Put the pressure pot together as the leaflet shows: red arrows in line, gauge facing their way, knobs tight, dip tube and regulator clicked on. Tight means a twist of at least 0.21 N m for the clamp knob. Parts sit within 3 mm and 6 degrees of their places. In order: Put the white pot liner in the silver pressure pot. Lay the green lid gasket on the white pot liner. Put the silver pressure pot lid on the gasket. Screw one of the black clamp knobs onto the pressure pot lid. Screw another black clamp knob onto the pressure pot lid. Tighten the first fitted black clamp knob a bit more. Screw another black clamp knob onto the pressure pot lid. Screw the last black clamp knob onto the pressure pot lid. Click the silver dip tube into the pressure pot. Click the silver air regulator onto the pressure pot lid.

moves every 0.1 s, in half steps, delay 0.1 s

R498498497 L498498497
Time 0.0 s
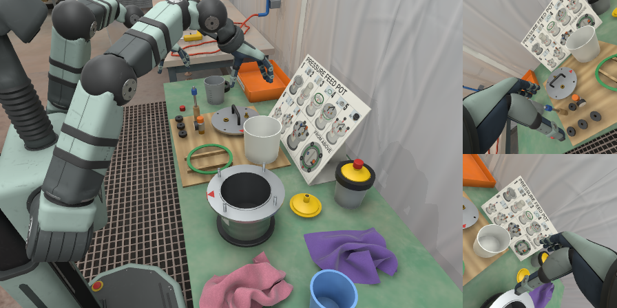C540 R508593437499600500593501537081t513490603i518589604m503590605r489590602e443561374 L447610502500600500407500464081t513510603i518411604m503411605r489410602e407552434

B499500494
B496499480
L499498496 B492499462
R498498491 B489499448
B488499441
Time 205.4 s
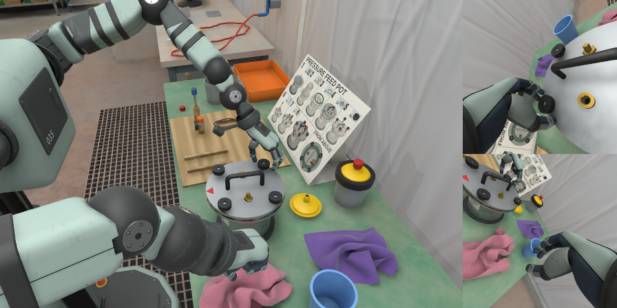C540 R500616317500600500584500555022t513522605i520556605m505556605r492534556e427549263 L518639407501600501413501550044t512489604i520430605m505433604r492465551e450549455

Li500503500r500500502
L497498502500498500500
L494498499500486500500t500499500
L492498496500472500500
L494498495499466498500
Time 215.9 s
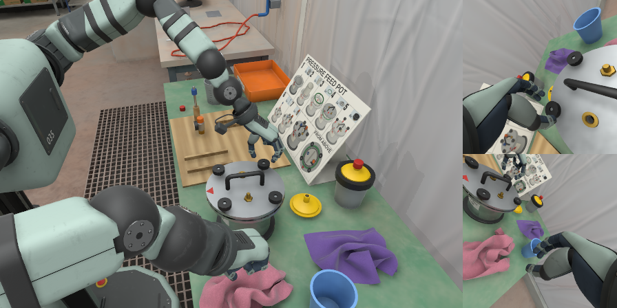C540 R500617317500600500584500555022t513522605i520556605m505556605r492534556e427549263 L517632406500600500402500522041t512488604i520435605m505434605r492466555e449543450

L500498507500462497500
L499500506500464500500
L499502506500464500500
L499506506500466500500
L499510506502468499500
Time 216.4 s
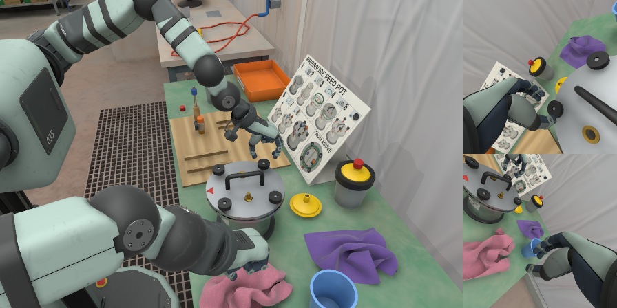C540 R500616317500600500584500555022t513522605i520556605m505556605r492534556e427549263 L518632407500600500401500488041t512488604i520435605m505434605r492466555e451543442

L499522506502476499500
L500538503
L498534504
L498516504
Lt501499500
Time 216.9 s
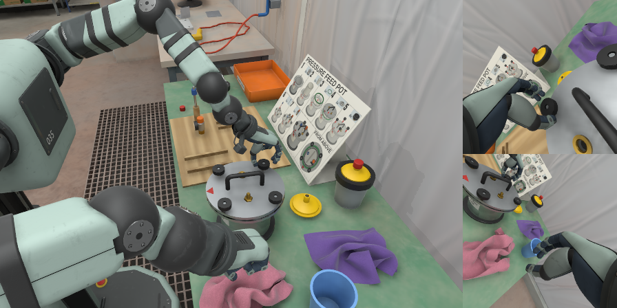C540 R500617317500600500584500555022t513522605i520556605m505556605r492534556e427549263 L518639407500600501404500471041t512488604i520435605m505434605r492466555e454549437

hold
hold
hold
L494500495i500502500m500502500e503510500
L490500493i500505500m500505500
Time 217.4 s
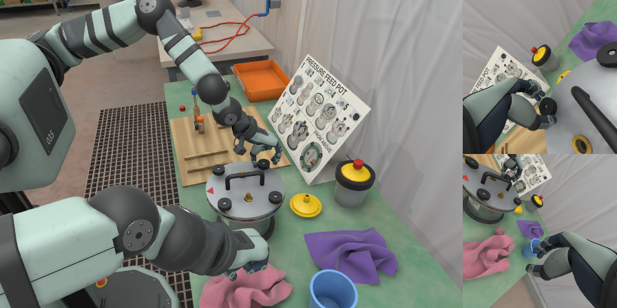C540 R500616317500600500584500555022t513522605i520556605m505556605r492534556e427549263 L518640407501600501404501471041t512488604i520435605m505434605r492466555e454549437

L492500496
Li500504500m500505500
Li500504500m500505500
Li500504500m500505500
Li500504500m500505500
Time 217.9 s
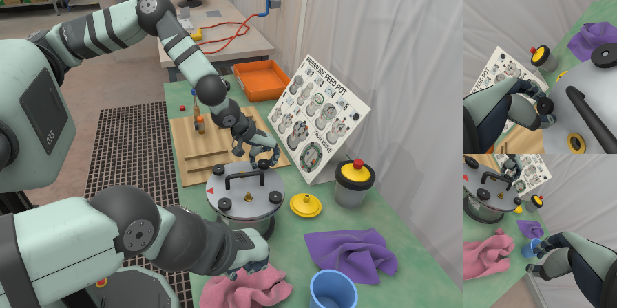C540 R500616317500600500584500555022t513522605i520556605m505556605r492534556e427549263 L517640406501600501404501471034t513487604i520440605m505440605r492466555e454550437

L496498501t500496500i500501500m500502499
Lt501487498i499504499m500505498r500500498
Lt502477494i499509497m500510495
Lt502473492i499513496m500513495r500500497
Lt502475492i499513496m499513494
